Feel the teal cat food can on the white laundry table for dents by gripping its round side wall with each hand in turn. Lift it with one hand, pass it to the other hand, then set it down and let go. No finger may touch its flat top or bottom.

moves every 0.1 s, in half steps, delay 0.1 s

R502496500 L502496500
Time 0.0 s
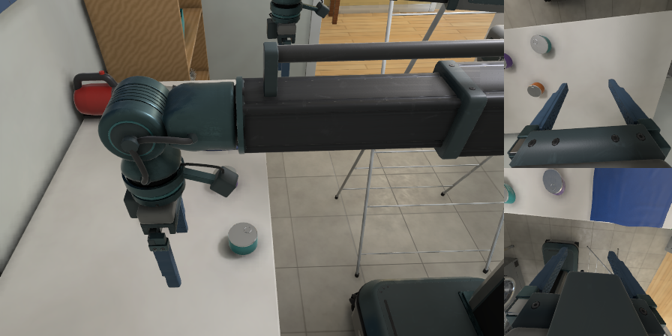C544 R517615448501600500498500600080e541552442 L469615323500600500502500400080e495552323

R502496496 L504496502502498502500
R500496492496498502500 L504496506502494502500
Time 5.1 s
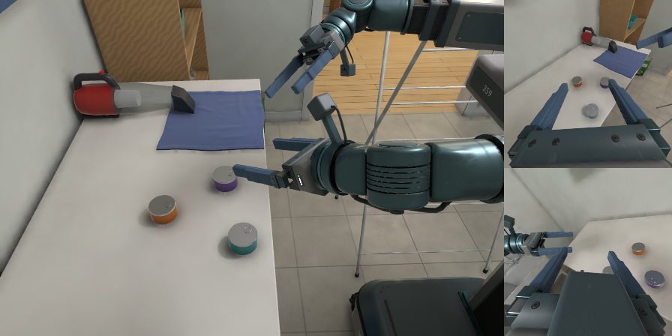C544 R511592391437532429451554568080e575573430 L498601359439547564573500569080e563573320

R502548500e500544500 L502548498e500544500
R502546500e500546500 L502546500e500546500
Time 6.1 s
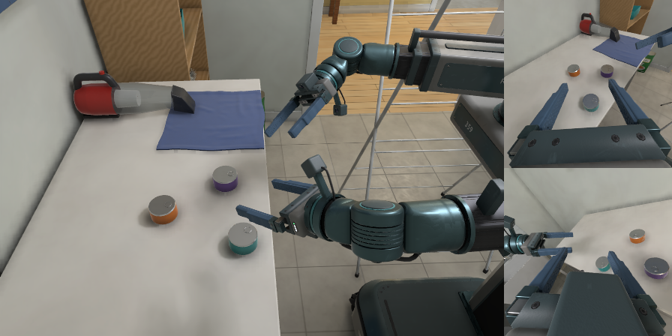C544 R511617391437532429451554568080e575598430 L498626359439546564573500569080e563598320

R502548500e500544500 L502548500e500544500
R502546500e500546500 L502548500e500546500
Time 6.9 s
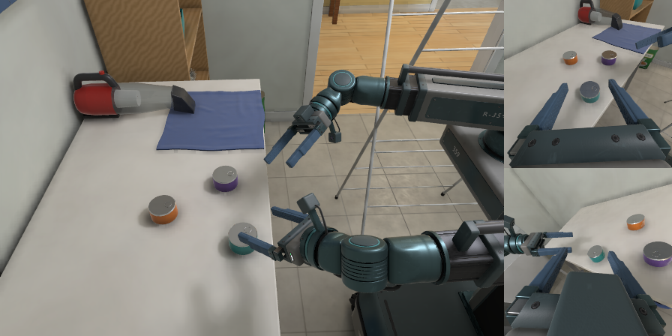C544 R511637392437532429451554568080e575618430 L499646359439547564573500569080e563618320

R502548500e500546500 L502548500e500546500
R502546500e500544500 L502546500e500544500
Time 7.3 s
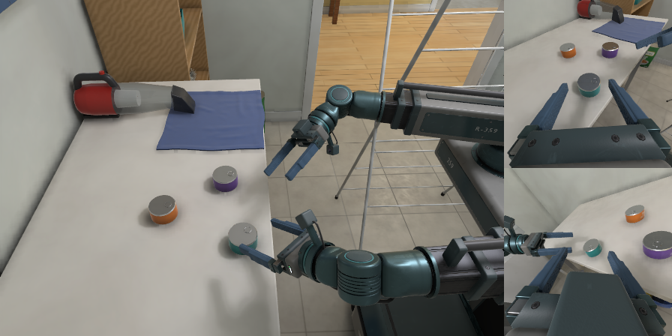C544 R511647392437532429450554568080e575628430 L499656359439546564573500569080e563628320

R502524500e500532500 L502524500e502532498
R502514500e500518500 L502514500e500518500
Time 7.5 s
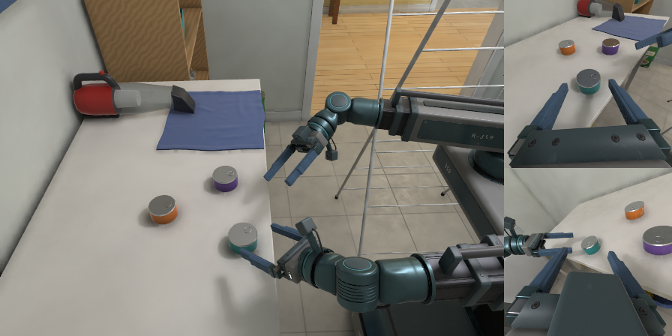C544 R511651392437531429450554568080e575632430 L499660359439545565573500569080e563632320

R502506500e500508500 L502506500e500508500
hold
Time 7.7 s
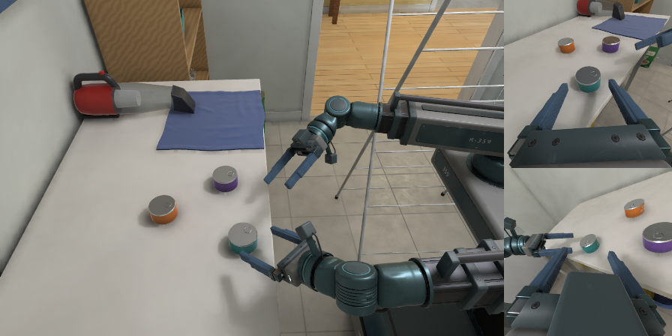C544 R511652392437531429450554568080e575633430 L499661359439545565573500569080e563633320

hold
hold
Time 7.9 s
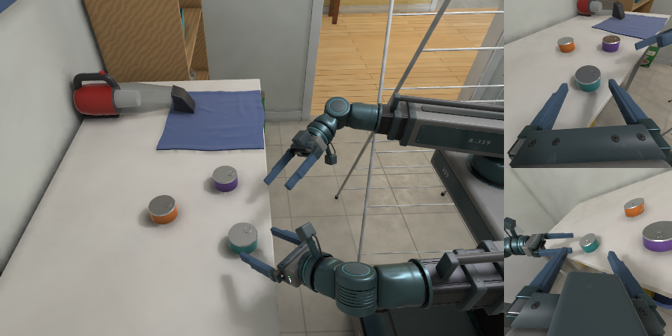C544 R511653392437531429450554568080e575633430 L499661359439545565573500569080e563633320

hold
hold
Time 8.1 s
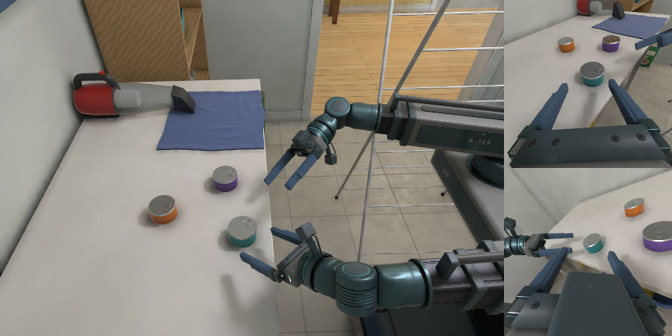C544 R511653392437531429450554568080e575633430 L499661359439545565573500569080e563633320

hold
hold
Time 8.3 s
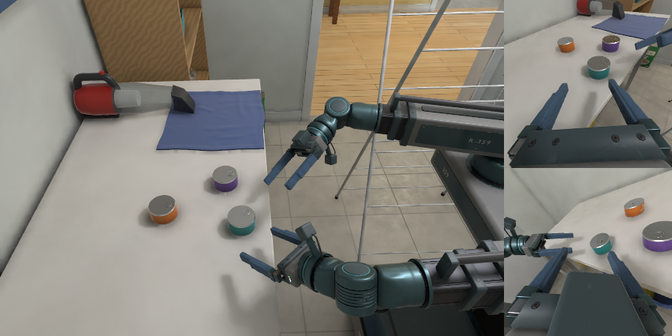C544 R511653392437531429450554568080e575633430 L499661359439545565573500569080e563633320

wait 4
L502496500
L506496504
L518496516
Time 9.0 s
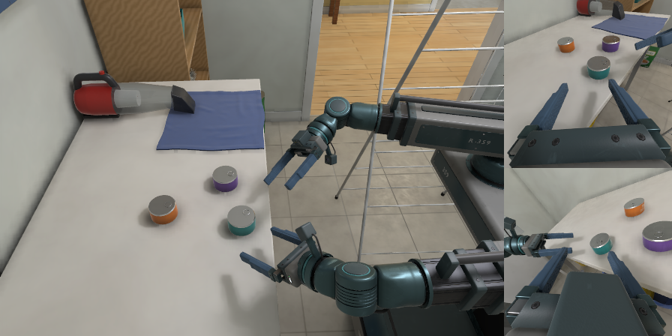C544 R511653392437531429450554568080e575633430 L499661359439545565573500569080e563633320

L525500529
L509510548496500496500
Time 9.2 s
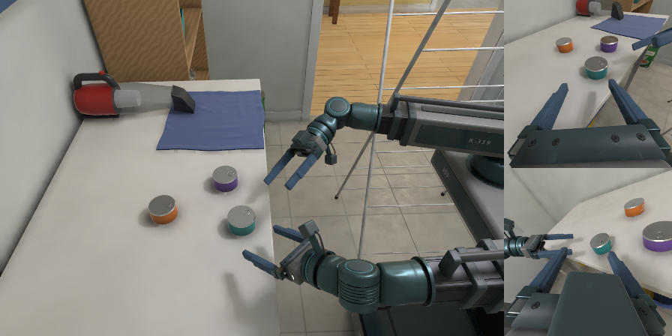C544 R511653392437531429450554568080e575633430 L501662362439545565573500569080e566633322

L483520560492500492500
L463524561490500490500
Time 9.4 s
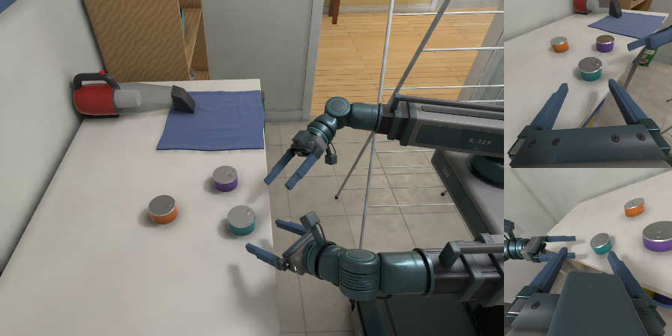C544 R511653392437531429450554568080e575633430 L500664369440549563573500569080e564633328

L457524553490500490500
L459522543490500492500
